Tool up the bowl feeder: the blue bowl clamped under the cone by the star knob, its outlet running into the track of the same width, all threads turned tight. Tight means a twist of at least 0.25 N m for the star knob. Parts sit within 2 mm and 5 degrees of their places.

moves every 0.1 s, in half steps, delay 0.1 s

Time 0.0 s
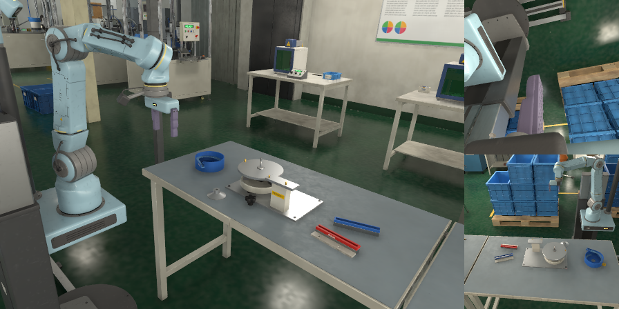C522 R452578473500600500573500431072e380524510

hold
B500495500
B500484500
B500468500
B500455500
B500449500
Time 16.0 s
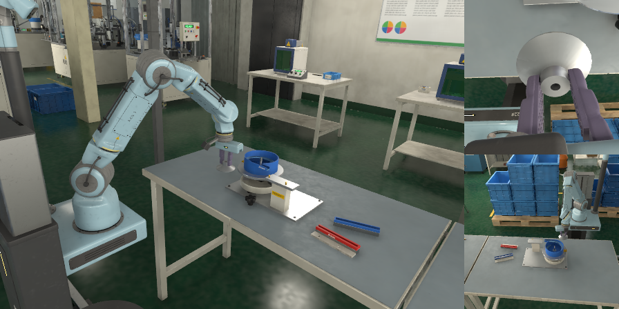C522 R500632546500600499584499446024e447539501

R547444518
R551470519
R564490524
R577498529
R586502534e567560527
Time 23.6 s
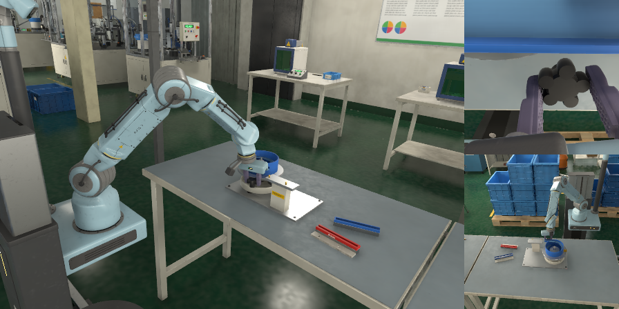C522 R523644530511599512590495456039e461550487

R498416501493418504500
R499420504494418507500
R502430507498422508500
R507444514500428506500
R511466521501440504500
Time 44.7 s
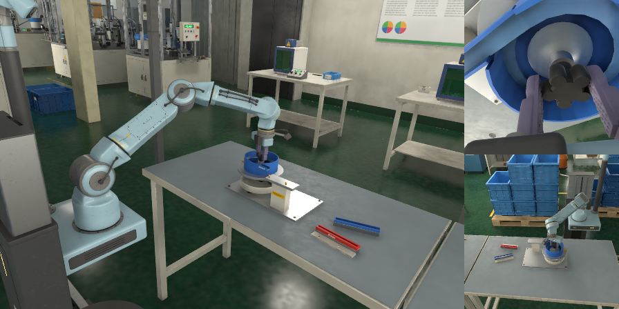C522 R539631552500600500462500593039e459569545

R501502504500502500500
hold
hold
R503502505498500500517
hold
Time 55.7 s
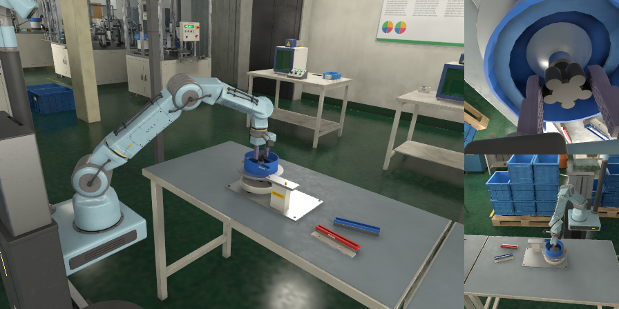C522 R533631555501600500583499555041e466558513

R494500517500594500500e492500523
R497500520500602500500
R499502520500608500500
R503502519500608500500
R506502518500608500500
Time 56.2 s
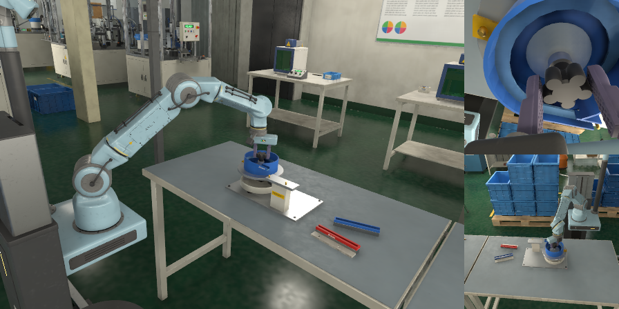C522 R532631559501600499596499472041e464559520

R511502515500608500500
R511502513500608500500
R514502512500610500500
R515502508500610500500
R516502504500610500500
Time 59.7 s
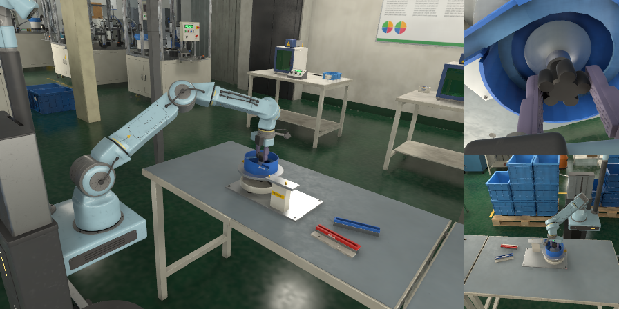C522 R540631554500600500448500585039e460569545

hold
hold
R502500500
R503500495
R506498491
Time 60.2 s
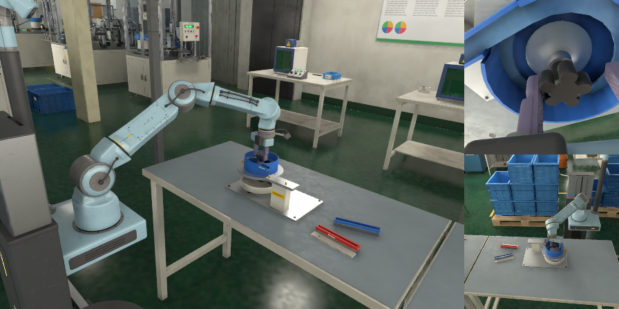C522 R540631553500600500449500586057e460569545

R503486495
R500468498
R500442500
R502422500
R500414500
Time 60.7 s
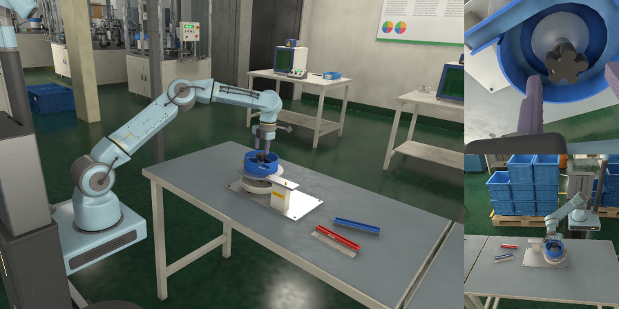C522 R541622552501600500449500586057e460568542

R500414500
R500432500
R500458500
R500482500
R500496500
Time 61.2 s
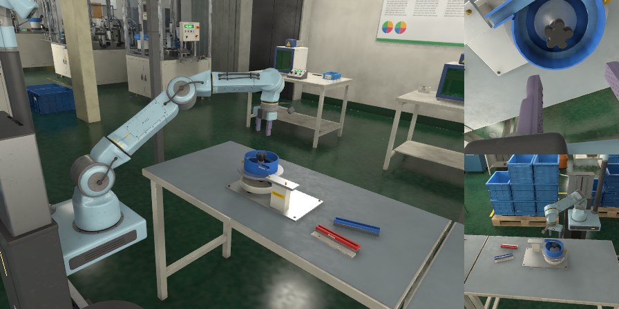C522 R540604552501600500449500586057e461565537

hold
hold
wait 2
B500493500
B500481500
B499467500
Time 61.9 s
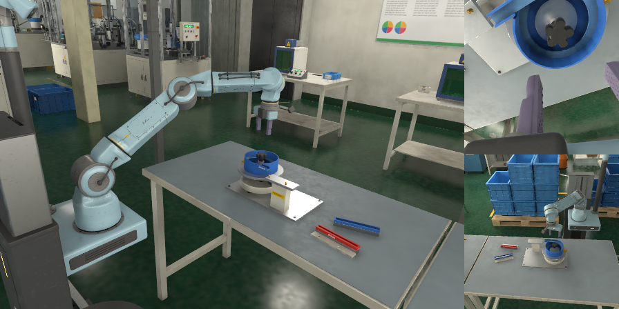C522 R542604551501600500449501586057e462565537

B499456500
B500447500
B500443500
B500442500
B500444500
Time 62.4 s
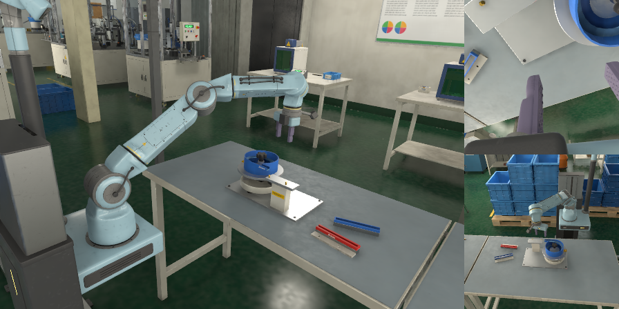C522 R561604532501600500449500586057e480565520

B500450500
B500458500
B500471500
B500484500
hold
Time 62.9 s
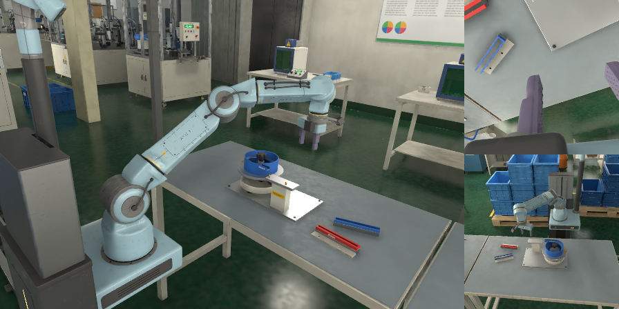C522 R578604516500600500449500586057e498565502

hold
hold
hold
hold
hold
R505506497500492500481
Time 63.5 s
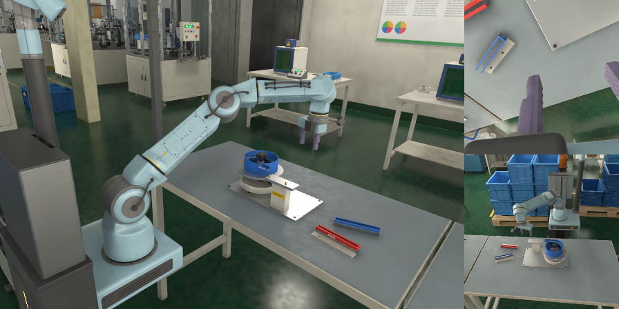C522 R578604516501600500449500586057e499565501

R510516494499482498500
R519530488499464498500
R527540482497448495500
R537556474495432495500
R542564473493422494500
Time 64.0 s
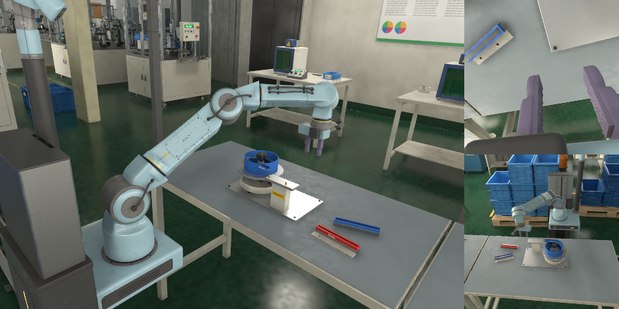C522 R583612513504600498424504565038e502567499

R544568472493418494500
R544566472493416496500
R544566472491416496500
R544570472489416495500
R542568471487418495500
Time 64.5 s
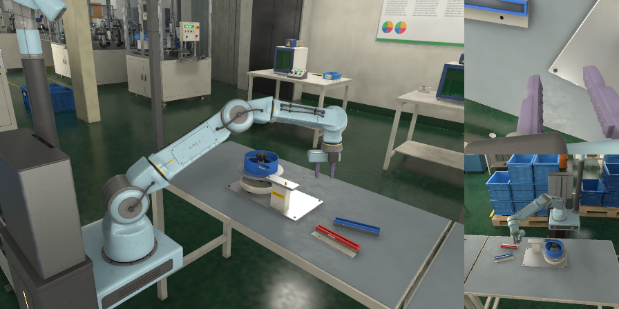C522 R594629506509599496400509498038e509574495

R544568472486416497500
R544568472486416499500
R542564471484420498500
R537556474486430499500
R532548479488440499500
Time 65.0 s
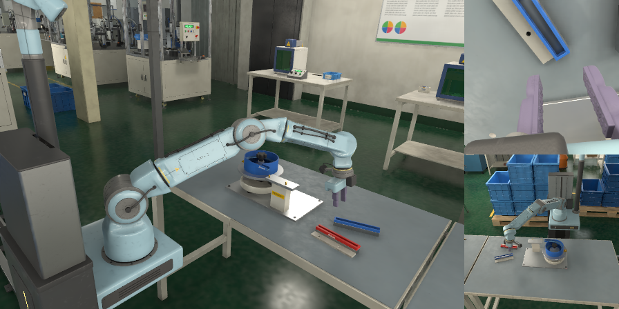C522 R606647498516598493431506427038e518585488

R522532487490460498500
R512520493494476499500
R507508498498490500500
hold
R500500500500500500500
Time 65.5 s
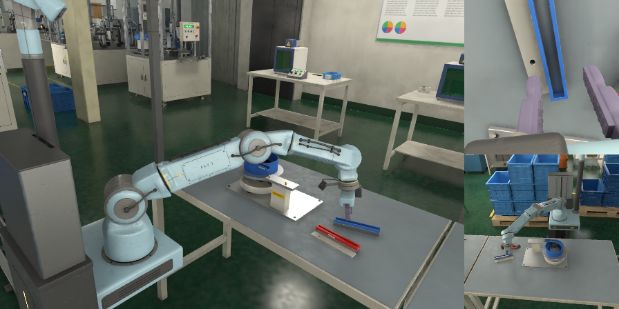C522 R611655495519598491460500408038e523593485

hold
R500502500
R504508499
R511514497
R518522494498500500500
R518528494
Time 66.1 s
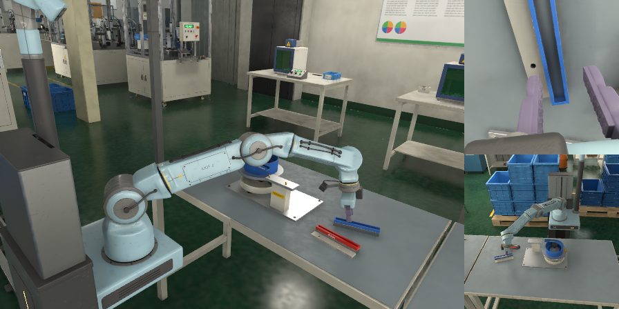C522 R613657494519598492460500408038e524595484

R514530495
R509528496
R503522497
R501514494500500500462
hold
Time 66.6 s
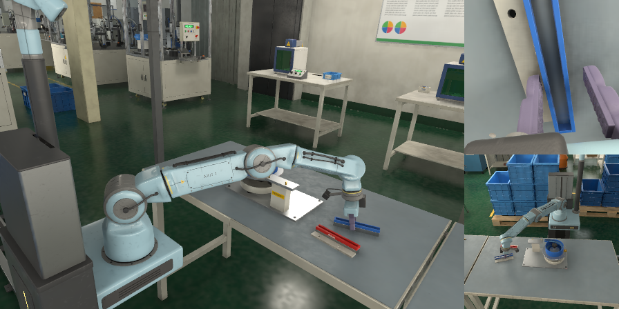C522 R616664493519598491460499408038e526604483

hold
hold
hold
hold
R500498500
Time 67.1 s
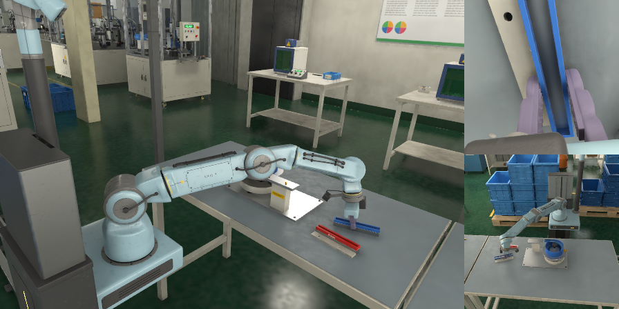C522 R616665492519598491460499408021e527604483

R500486500
R498472501500498500500
R491458504500486502500
R481450510497472505500
R469450517496452509500
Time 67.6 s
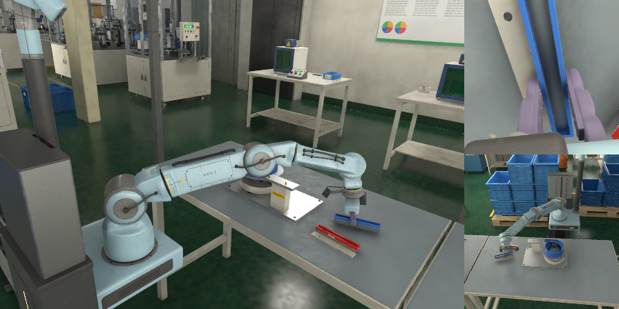C522 R615660493519598491465499406021e526601483

R459454525495434511500
R454456528495426513500
R452458527495424513500
R452458527497422512500
R452456527500420510500
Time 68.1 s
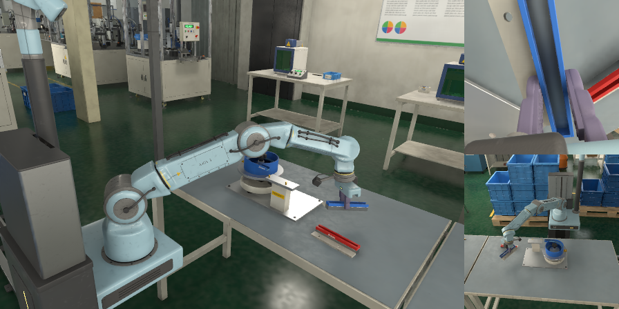C522 R604648499512599496524493403021e520584483

R452458527501420511500
R452458527501422511500
R452458527504422509500
R452460527506422508500
R450464527507422506500
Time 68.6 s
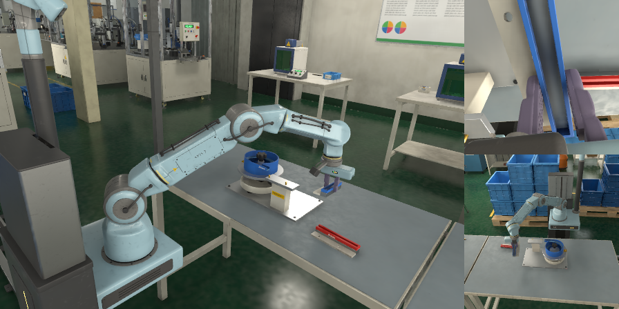C522 R591636507502600503584500446021e514572480

R449468531509422504500
R447472530511420505500
R448476528512422503500
R445480532512422501500
R447484530512426501500
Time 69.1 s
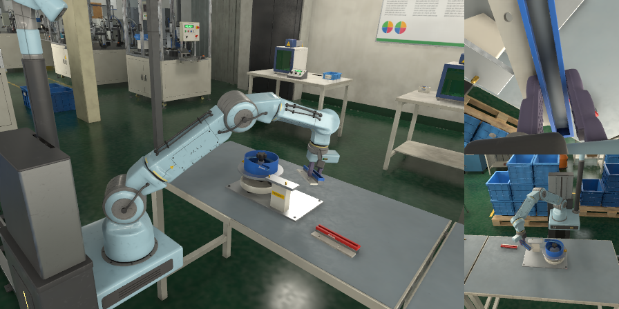C522 R577628515493599509598505520021e508562476

R452490527512434501500
R459494523512446501500
R471496516510462500500
R484498508506478501500
R493498504502490500500
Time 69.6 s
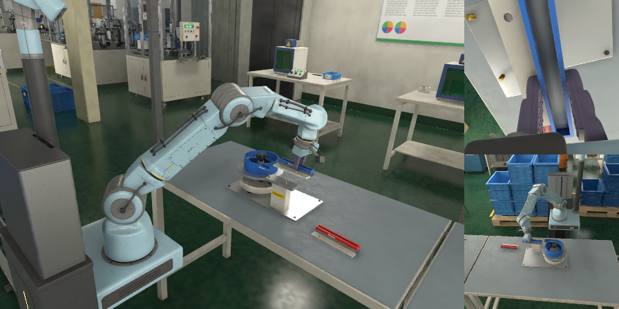C522 R565626522486598513572501570021e505558473

hold
hold
R500498500
R498498500
R490500491
R482504483
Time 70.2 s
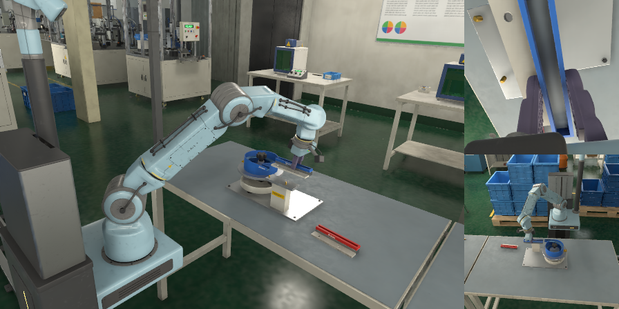C522 R563626522485598513569500573021e504557473

R473506475
R468508469
R471508476
R481512487
R490514498
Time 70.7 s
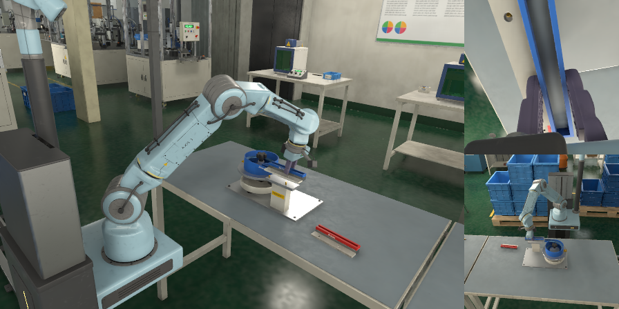C522 R556629516486598513569500573021e500551468

R496510499
R498510500
R500510500
R500510500
R500510500
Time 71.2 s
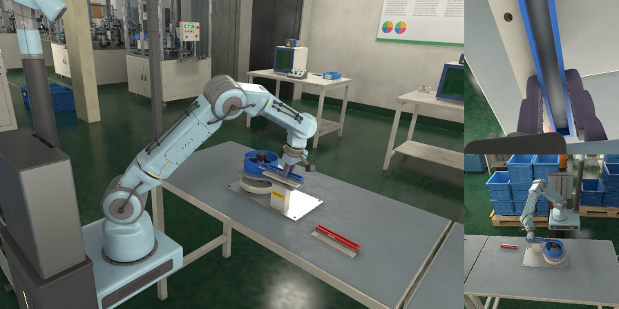C522 R555632516485598513569500573021e500552467

R500512500
R500512500
R500506500
hold
hold
R500502500500500502516
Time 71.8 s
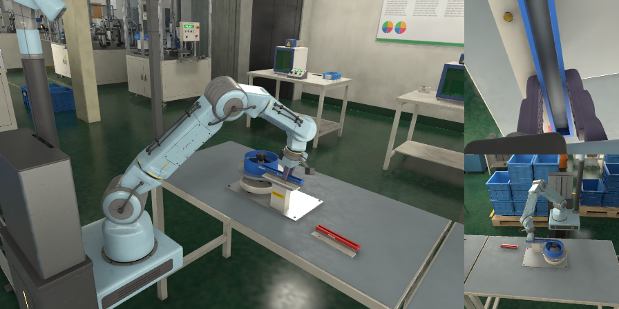C522 R555634516485598514569500573021e501552467

R500500500
R498498500
R499496498
R499486498
R500472500
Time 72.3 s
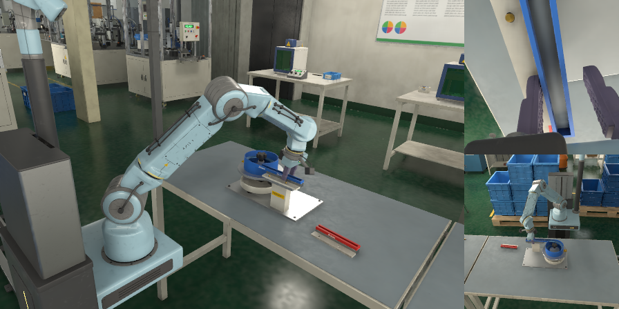C522 R555634515485598513569501573038e500552467

R496450499
R491432496500500500534
R474424487
R458426479
R445436474
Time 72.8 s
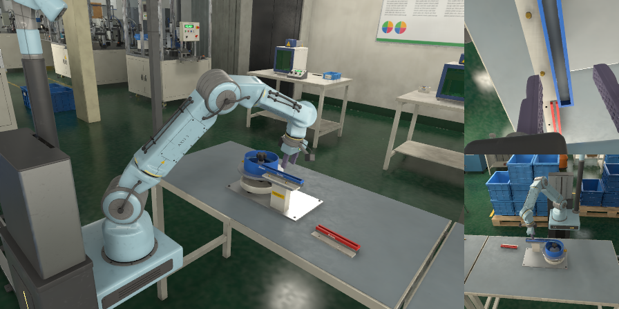C522 R552620514485598514569501573052e494546466

R441446473
R454464478
R470478486
R489490495
hold
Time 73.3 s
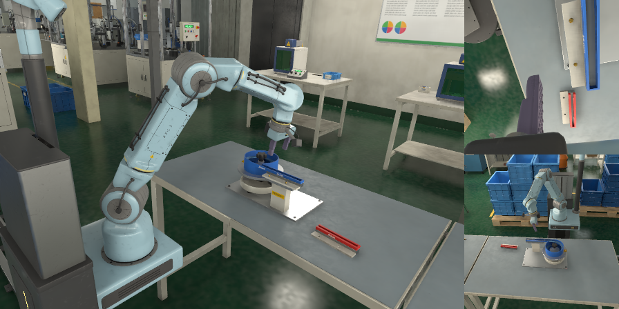C522 R539607508485598514569500573072e480536462

R500500500
hold
hold
hold
hold
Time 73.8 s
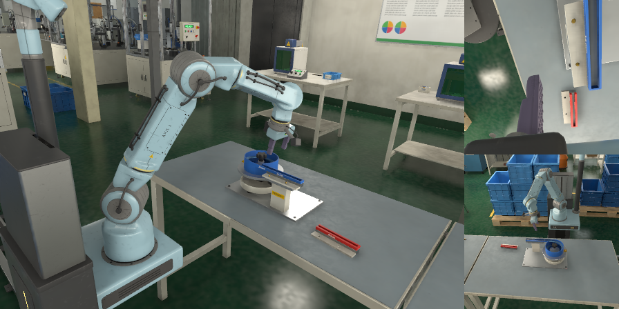C522 R539607508485598513569501573072e479536461

hold
hold
hold
hold
hold
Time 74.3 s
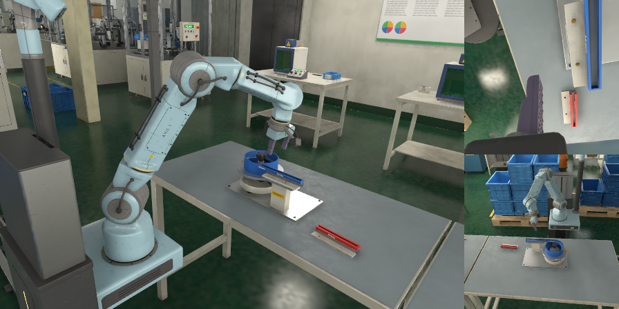C522 R539607508485598513569501573072e479536461

done
